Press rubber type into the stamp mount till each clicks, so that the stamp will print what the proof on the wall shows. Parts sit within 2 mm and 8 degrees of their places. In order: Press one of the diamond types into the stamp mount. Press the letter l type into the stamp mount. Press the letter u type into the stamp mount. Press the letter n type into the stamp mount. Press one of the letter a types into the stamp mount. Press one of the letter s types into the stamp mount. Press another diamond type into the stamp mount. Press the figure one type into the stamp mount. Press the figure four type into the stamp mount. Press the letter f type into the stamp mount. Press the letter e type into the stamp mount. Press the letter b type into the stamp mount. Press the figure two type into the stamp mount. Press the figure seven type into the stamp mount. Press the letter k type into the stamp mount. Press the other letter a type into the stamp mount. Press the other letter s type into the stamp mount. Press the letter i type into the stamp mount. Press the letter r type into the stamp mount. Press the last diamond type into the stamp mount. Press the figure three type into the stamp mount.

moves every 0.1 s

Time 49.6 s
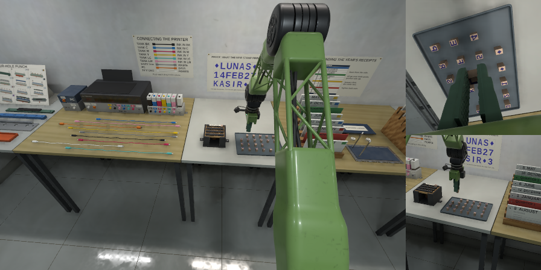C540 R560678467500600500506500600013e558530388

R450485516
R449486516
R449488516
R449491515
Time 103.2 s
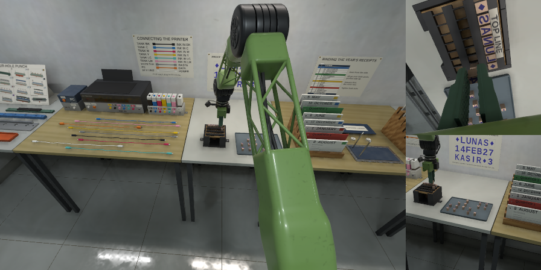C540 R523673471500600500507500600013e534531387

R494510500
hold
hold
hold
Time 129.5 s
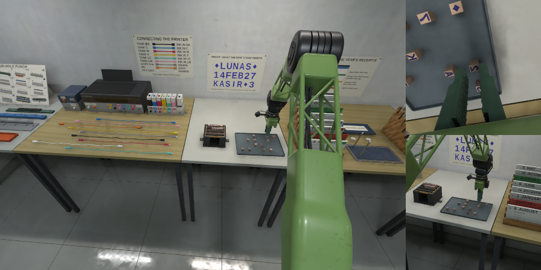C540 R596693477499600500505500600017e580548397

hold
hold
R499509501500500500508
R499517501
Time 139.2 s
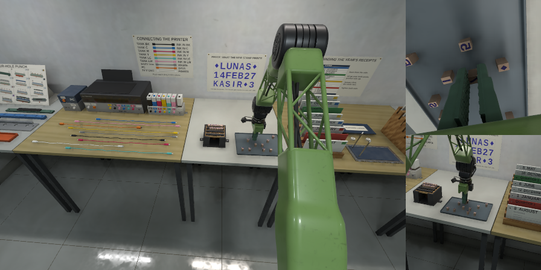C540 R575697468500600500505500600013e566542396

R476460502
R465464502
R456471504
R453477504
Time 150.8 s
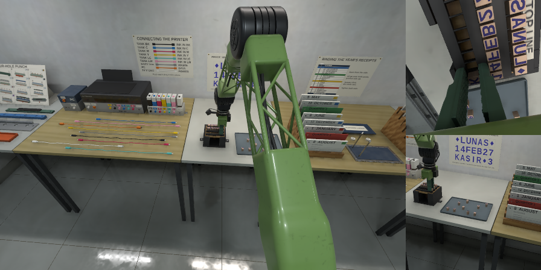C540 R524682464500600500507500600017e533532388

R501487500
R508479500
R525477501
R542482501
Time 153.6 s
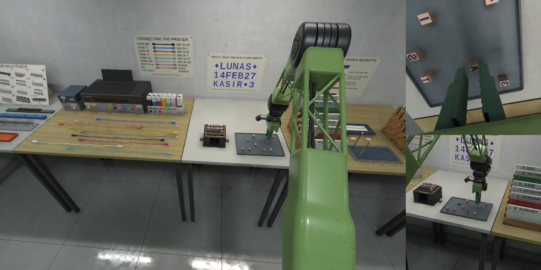C540 R595693467500600500505500600017e579542394

R500517501
R499519501
R499514500
R500508499
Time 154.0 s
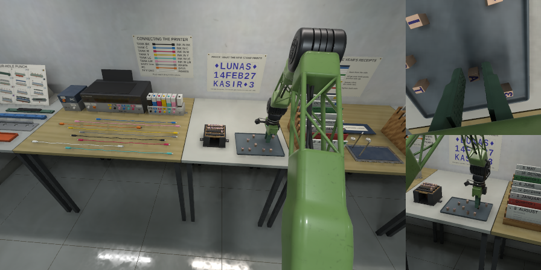C540 R595699467500600500505500600025e580546396

hold
hold
hold
R500500500500500500475
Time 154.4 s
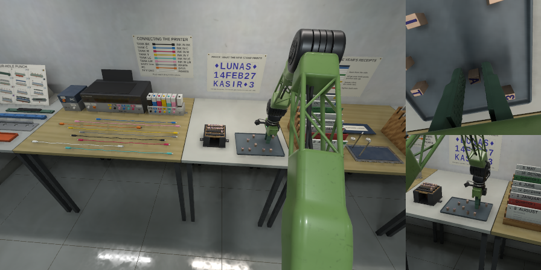C540 R595701467500600500505500600025e580547397

R500500500
hold
hold
hold
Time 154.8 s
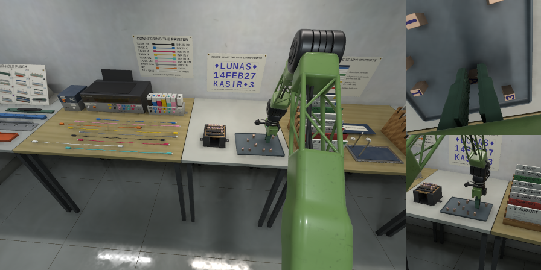C540 R595701467500600500505500600013e580547397

hold
R500499500
R500492500
R498483500
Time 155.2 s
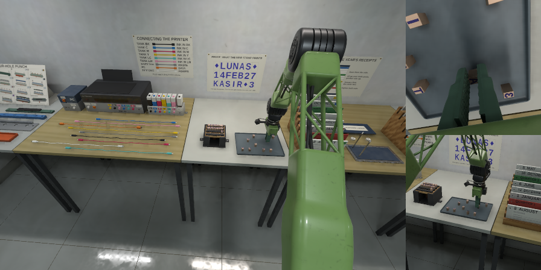C540 R595698467500600500505500600013e580546396

R485474500
R470470500
R458471499
R454475499
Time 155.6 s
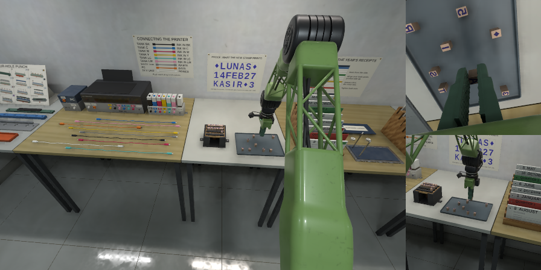C540 R581686466500600500505500600013e572537392

R451479499
R450480499
R450481499500501500500
R449483499
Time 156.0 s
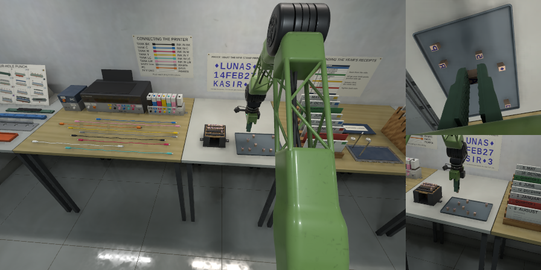C540 R563679466501600500506500600013e558530388

R448485499
R448486499
R448488499
R448491499
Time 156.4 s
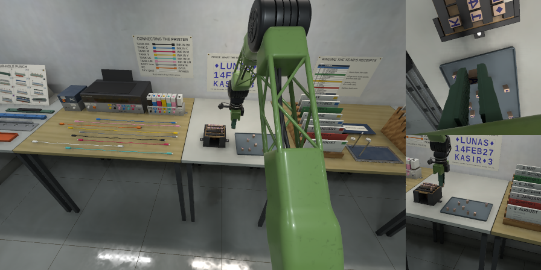C540 R538672465501600500506500600013e544527385

R449497499
R454503499
R468510499
R484512499
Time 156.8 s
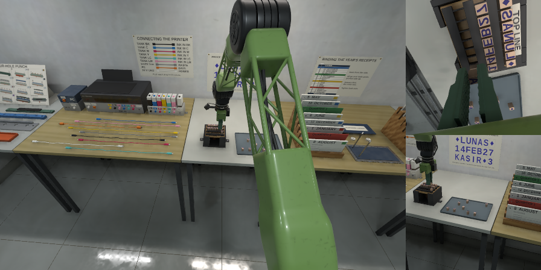C540 R521674464501600500506500600013e533528385

R495509500500501501500
hold
R500500500
hold
R500501500
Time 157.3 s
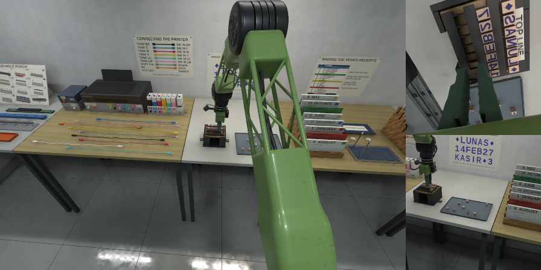C540 R521676465500600500507500600013e532529386

R500504500
R500508500
R500511500
R500512500
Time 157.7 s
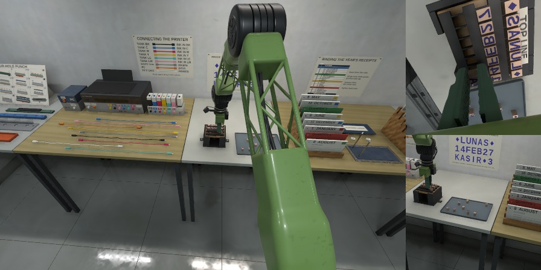C540 R521679465500600500507500600013e531531387

R500511500
R500510500
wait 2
R500501500
R500499500
hold
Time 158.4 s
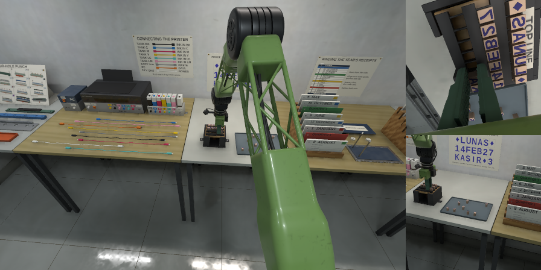C540 R520682464500600500507500600013e531532388

hold
R501499500500500500510
R501499500500500500504
hold
hold
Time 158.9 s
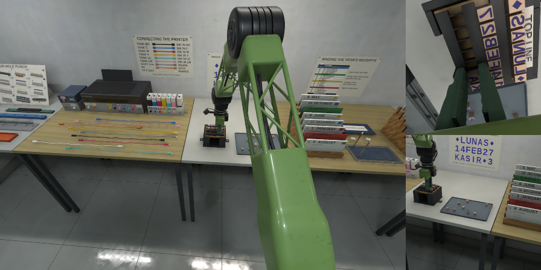C540 R521682464500600500507500600017e531532388

R500495500
R500487500
R508479498
R523477494
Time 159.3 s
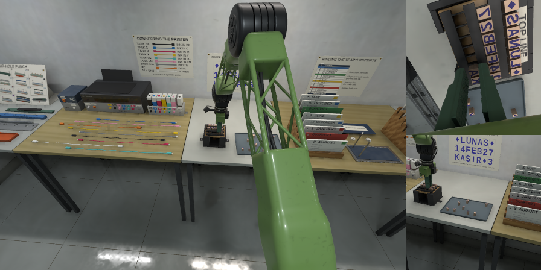C540 R522677464500600500507500600017e533529386

R538483489
R547496486500499500500
R551507486
R552512486
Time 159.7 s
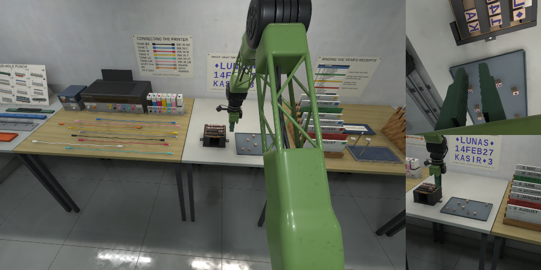C540 R540674459500600500506500600017e544524383

R551515485
R550517486
R549518486
R549520486500499500500
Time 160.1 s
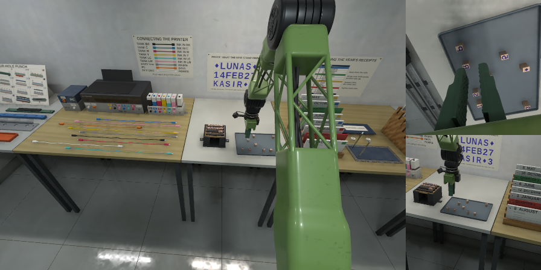C540 R562681453500600500506500600017e558525384

R548521486
R546523487
R537521489
R524517493
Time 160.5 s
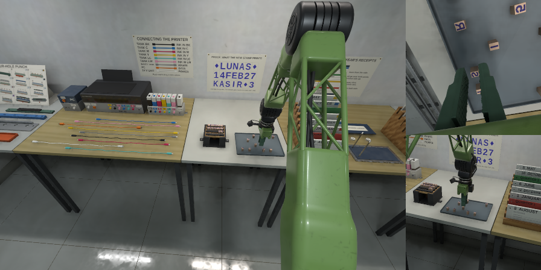C540 R581690448499600500505500600017e571530386

R512510497
R504505499
hold
hold
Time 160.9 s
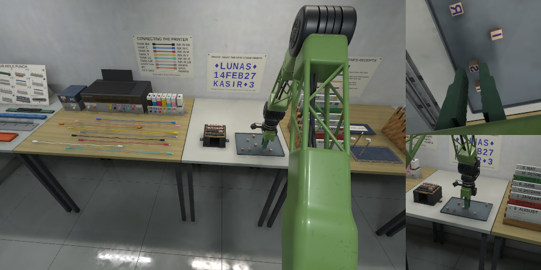C540 R584693447500600500505500600017e574532387

hold
R500509500500500500508
R500517500
R500519500
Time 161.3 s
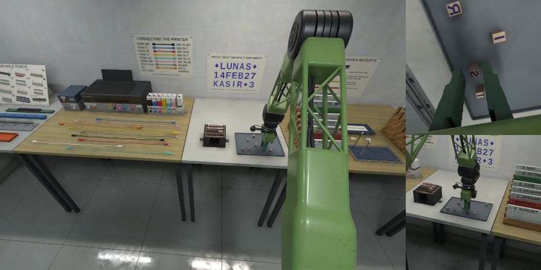C540 R584698447500600500505500600025e574534389

R500514500
R500508500
hold
hold
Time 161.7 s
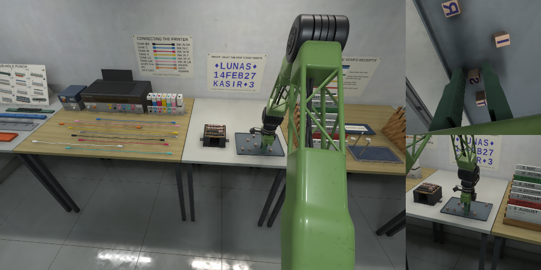C540 R584701447500600500505500600025e574537391

hold
R500500500500500500475
hold
hold
